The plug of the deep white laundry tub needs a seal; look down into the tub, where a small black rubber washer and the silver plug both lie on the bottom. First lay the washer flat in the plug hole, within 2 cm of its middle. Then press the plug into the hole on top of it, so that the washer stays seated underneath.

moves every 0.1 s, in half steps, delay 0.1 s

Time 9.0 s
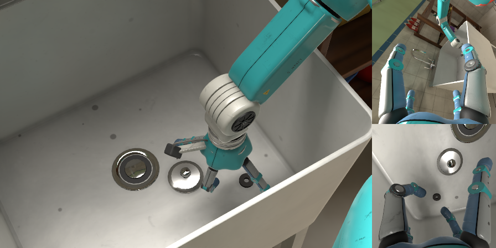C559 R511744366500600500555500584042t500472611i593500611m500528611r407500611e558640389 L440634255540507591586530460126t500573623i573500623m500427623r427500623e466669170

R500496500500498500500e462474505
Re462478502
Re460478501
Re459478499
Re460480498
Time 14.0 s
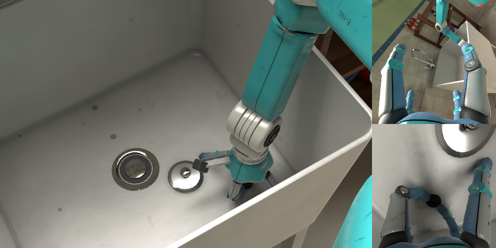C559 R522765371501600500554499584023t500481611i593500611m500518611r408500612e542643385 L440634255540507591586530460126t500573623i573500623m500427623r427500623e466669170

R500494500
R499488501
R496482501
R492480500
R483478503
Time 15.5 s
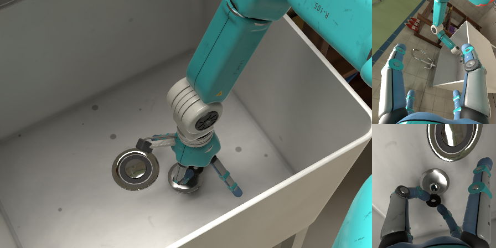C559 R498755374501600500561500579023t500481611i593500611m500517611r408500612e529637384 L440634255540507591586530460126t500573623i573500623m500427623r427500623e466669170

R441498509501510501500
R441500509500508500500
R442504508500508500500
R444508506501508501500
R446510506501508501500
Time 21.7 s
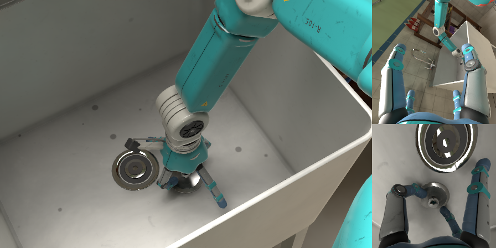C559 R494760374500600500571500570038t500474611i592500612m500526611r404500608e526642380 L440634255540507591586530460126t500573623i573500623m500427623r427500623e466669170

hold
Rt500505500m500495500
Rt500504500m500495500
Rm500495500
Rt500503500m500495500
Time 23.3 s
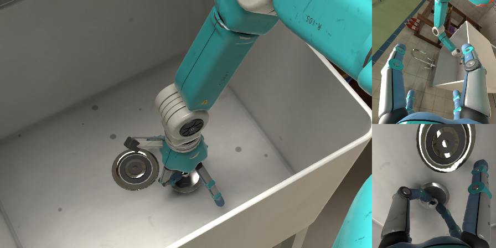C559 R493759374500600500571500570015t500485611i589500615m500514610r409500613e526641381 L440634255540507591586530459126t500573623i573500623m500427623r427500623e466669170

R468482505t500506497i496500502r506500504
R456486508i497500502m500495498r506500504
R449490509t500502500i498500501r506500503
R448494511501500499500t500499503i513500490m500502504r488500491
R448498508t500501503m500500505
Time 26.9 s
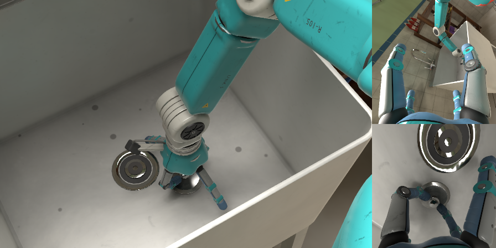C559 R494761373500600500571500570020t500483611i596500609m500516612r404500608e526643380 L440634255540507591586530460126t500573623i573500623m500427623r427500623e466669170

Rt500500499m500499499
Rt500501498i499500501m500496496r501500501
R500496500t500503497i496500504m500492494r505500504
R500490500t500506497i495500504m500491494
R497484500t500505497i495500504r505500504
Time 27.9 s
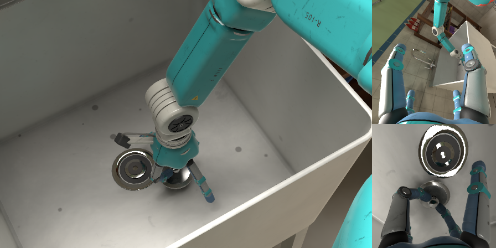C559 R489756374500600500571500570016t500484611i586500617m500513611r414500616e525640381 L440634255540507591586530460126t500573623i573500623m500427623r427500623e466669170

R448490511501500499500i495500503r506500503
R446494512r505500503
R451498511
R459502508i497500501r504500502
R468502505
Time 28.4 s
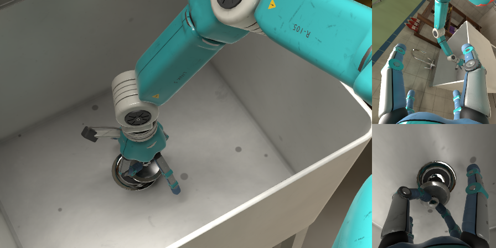C559 R475755377501600500571500570016t500484611i581500620m500513611r420500620e519644376 L440634255540507591586530460126t500573623i573500623m500427623r427500623e466669170

R476504505
R486504503i497500501
R493502502
hold
hold
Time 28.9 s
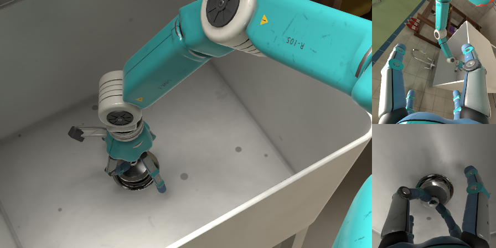C559 R470757378500600500571500570016t500484611i576500621m500513611r423500622e516648372 L440634255540507591586530460126t500573623i573500623m500427623r427500623e466669170

R501496499
R501498499
R503502500
R503508500
R503510500
R503508500
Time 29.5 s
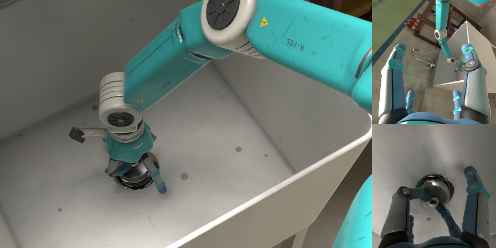C559 R470758378500600500571500570016t500484611i576500621m500513611r423500622e516649371 L440634255540507591586530460126t500573623i573500623m500427623r427500623e466669170

R500504500
R500502500
hold
R501500499
hold
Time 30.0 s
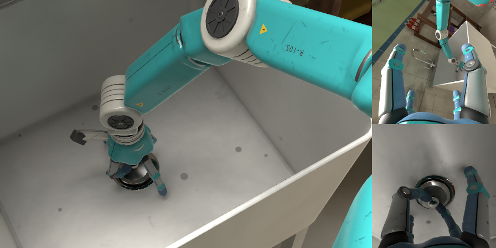C559 R470760378500600500571500570016t500484611i576500621m500513611r423500622e516651370 L440634255540507591586530460126t500573623i573500623m500427623r427500623e466669170

hold
Rt500504498m500494497r501500500
Rt500501499m500498499
Rt500499500m500501500r499500500
Rt500498500m500502500r499500500
Rt500497500m500503500
Rt500496500m500504500
Rt500494500i509500495m500507500r491500495
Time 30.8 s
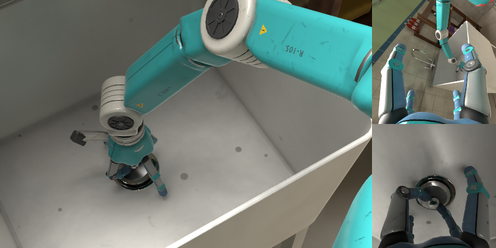C559 R470760378500600500571500570020t500482611i576500621m500516611r423500622e516651370 L440634255540507591586530459126t500573623i573500623m500427623r427500623e466669170

Rt500496501i512500494r488500493
Ri515500491r489500493
Ri512500492r490500493
Ri508500493r491500493
R500500500i505500496
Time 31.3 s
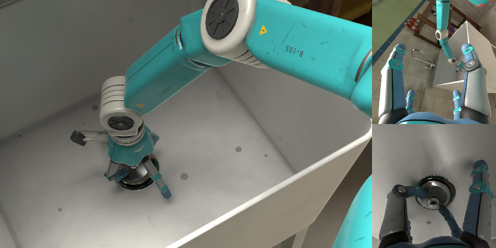C559 R470760378500600500571500570032t500477611i591500613m500522611r411500615e516651370 L440634255540507591586530459126t500573623i573500623m500427623r427500623e466669170

R501504501i503500497r496500496
R503506500
R501508499
R501506499r499500499
R501504499
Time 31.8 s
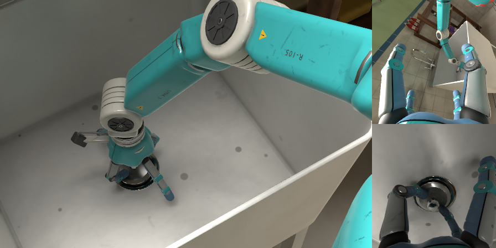C559 R470762378500600500571500570032t500477612i596500609m500523611r405500609e516653368 L440634255540507591586530460126t500573623i573500623m500427623r427500623e466669170

hold
hold
R503494500t500495500m500505500
R501482499t500492501m500508501
R500462500m500507500
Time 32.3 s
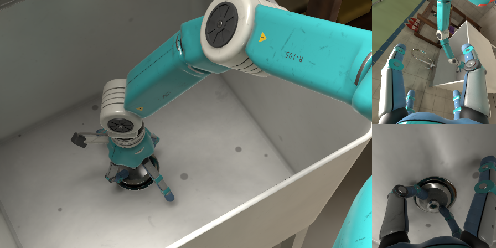C559 R470762378500600500571500570034t500476611i596500608m500524611r404500608e516653369 L440634255540507591586530460126t500573623i573500623m500427623r427500623e466669170

R500446500t500497500m500503500
R503430500500500503500
R504418499e509420539
R506412497504500507500t500501500
R506414494510500513500
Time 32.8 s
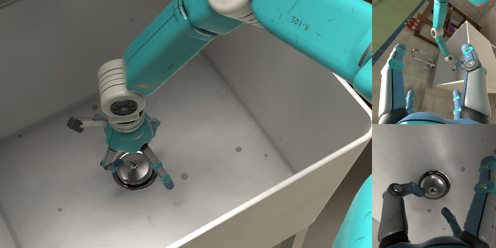C559 R470744377498600501571501571046t500470611i596500608m500530611r404500608e518633380 L440634255540507591586530459126t500573623i573500623m500427623r427500623e466669170

R510424493514500517500
R511434491516500521500
R513446490513500521500
R511456491513500518500
R510464493510500515500
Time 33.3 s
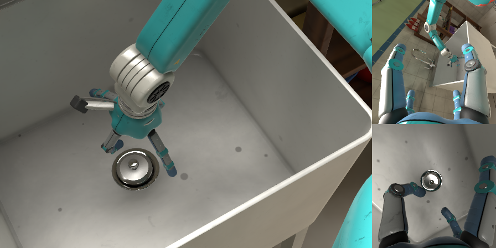C559 R472728376482598513570503571045t500471611i596500608m500530611r404500608e525620385 L440634255540507591586530459126t500573623i573500623m500427623r427500623e466669170

R508472491507500510500
R506482494
hold
hold
hold
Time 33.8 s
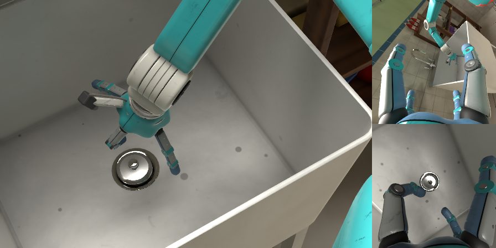C559 R474722374475595518570505571045t500471611i596500608m500530611r404500608e530617387 L440634255540507591586530459126t500573623i573500623m500427623r427500623e466669170

hold
hold
hold
hold
hold
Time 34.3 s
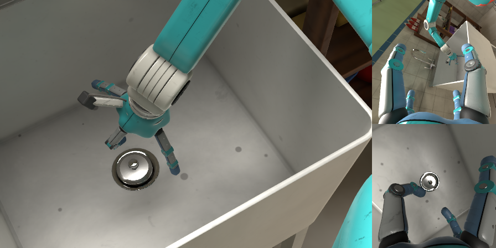C559 R474722375475595518570505571045t500471611i596500608m500530611r404500608e530617387 L440634255540507591586530460126t500573623i573500623m500427623r427500623e466669170

hold
hold
hold
hold
hold
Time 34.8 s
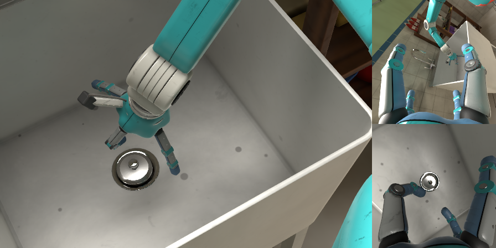C559 R474722375475595518570505571045t500471611i596500608m500530611r404500608e530617387 L440634255540507591586530460126t500573623i573500623m500427623r427500623e466669170

done
